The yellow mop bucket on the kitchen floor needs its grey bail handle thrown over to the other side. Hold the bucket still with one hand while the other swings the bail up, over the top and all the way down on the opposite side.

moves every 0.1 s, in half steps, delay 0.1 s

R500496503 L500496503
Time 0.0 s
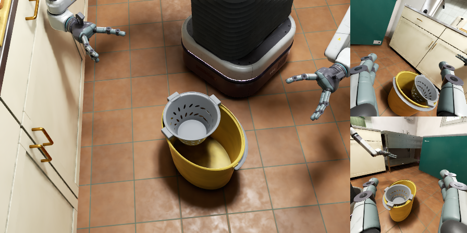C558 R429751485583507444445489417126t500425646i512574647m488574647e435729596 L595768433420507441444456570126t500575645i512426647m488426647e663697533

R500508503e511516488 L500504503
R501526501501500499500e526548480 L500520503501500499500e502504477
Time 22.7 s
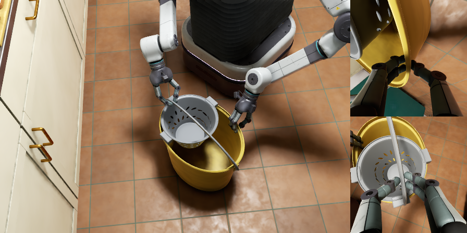C558 R479815466524581446411496455008t500474646i512499646m488499646e480758592 L547841449470585457584545530001t500508645i512490647m488490647e632724476

R490502496504506493500i500502500m500502500
R491506495506512490500t500498500i500503500m500503500 Lm500504499
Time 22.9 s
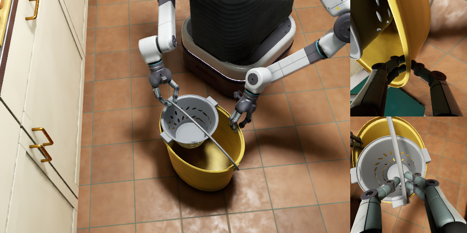C558 R478816465525581446410499456009t500473646i512499646m488500646e479758591 L547841449470585456584545530001t500508645i512490647m488490647e632724476

R498510493509516484500t500497500i500503500m500503500
R505512491510520482500t500494500i500508500m500507500
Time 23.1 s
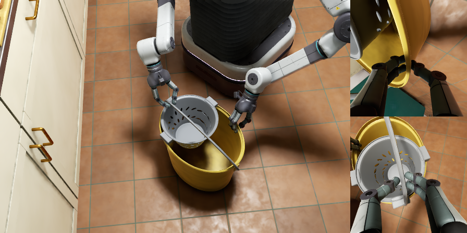C558 R477817464526581447408504461012t500473646i512501646m488502646e480757589 L547841449470585456584545530001t500508645i512490647m488490647e632724476

R508512491512522481500t500489500i500519500m500518500
R509512490512522481500t500486499i500523500m500527500
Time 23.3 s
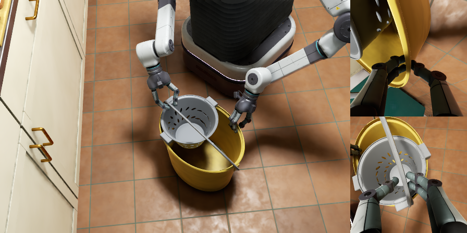C558 R478819463528581449406514470024t500467646i512507646m488508646e482756585 L547841449470585457584545530001t500508645i512490648m488490647e632724476

R509512487512522481500t500483500i500526501
R509510484510522482500t500483500i500526501m500525500
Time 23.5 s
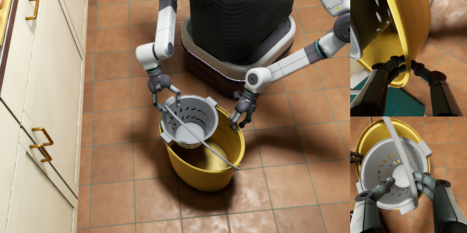C558 R478821462530581450405520477043t500460645i512519646m488522647e483756584 L547841449470585457584545530001t500508645i512490648m488490647e632724476

R500502473510524482500t500489500i500519500m500517500e496480456 Lt500498499i500506497
R487496464510520482500t500496500m500512500e477476450
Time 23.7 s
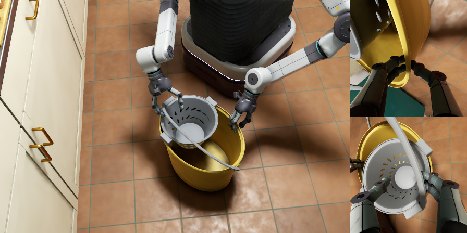C558 R479822459531581451405530488072t500448646i512537647m488538647e484753579 L547841449470585456584545530001t500508645i512490648m488490647e632724476

R476506473506512490500t500501500m500506500e465478458
R470526492t500503500m500503500e467484474
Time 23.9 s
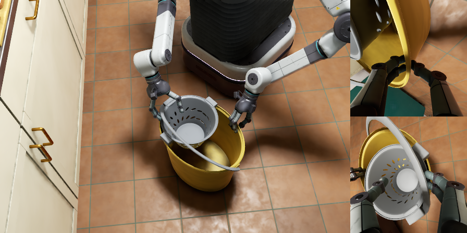C558 R477823455533581452406534494077t500448646i512541647m488542647e480751574 L547842449470585457584545530001t500508644i512490647m488490647e632724476

R475536501500502500500t500504500e479484479
R485542502t500505500
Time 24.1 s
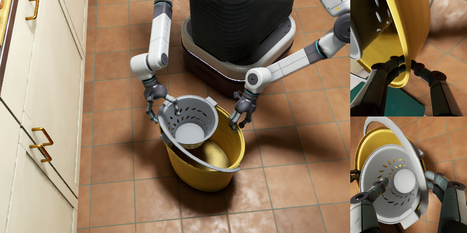C558 R474827455533581452406535495076t500450646i512542647m488544647e478750572 L547841449470585456584545530001t500508645i512490647m488490647e632724476

R493548502t500505500 Lt500498500
R499552501t500505500m500498500
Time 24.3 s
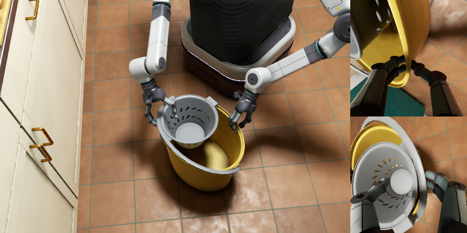C558 R473831455533581452406535495074t500452646i512543647m488544647e477749571 L547841449470585456584545530001t500508645i512490647m488490647e632724476

R501548501t500504500
R501538501i500497500
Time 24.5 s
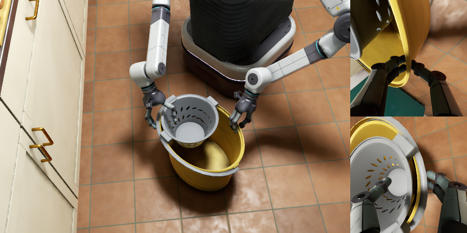C558 R473839455533581452406535495071t500456646i512545646m488543647e477745565 L548841449470585456584545530001t500508645i512491647m488490647e632724476

R501530501i500496500
R507524501499498499500e489438431
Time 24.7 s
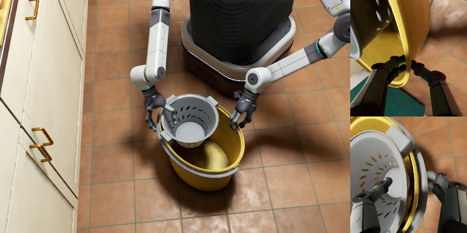C558 R473843455533581451406535495069t500457646i512544646m488542647e477741560 L547841449470585456584545530001t500508645i512490647m488490647e632724476

R499508499i500496500e481438437
R480492498499500501500i500498500e478462467
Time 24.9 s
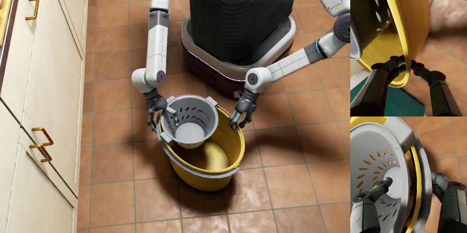C558 R473845454534581451407535494068t500457646i512541646m488542647e475734553 L547841449470585457584545530001t500508645i512490647m488490647e632724476

R482494508i500501500e474486493
R488500516503502500500i500501500e479496503
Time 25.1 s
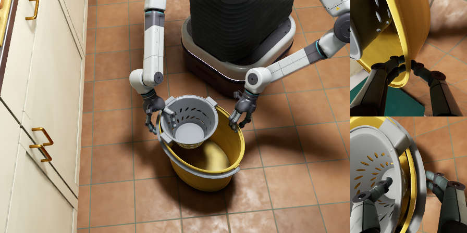C558 R471845453533581451406534494068t500457646i512541646m488542647e474733552 L547841449470585457584545530001t500508645i512490647m488490647e632724476

R497498516
hold
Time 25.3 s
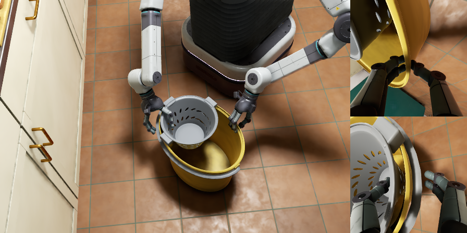C558 R470846454532581452406534495068t500457646i512541646m488542647e471732552 L547841449470585456584545530001t500508645i512490647m488490647e632724476

R505492507
hold
hold
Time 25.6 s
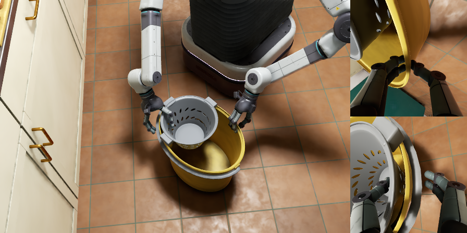C558 R470846455533581452406535495068t500457646i512541646m488542647e471732552 L547841449470585456584545530001t500508645i512490647m488490647e632724476

R494470495500496500500e456512525 Lt500499499i500505498
R488446487500494500500e423516541 Lt500499500i500501500m500501500
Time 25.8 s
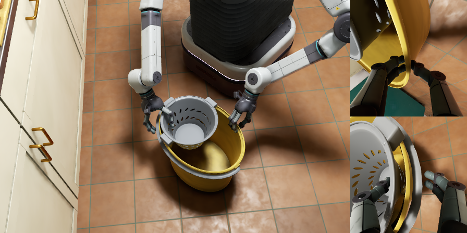C558 R470844453533581452406535494068t500457646i512541646m488542647e468733554 L547841449470585457584545530001t500508645i512490647m488490647e632724476

R490434494e409510550 L504496501t500501500i500499500m500499500
R499432501e421502547 L504494501t500502500i500499500m500499500
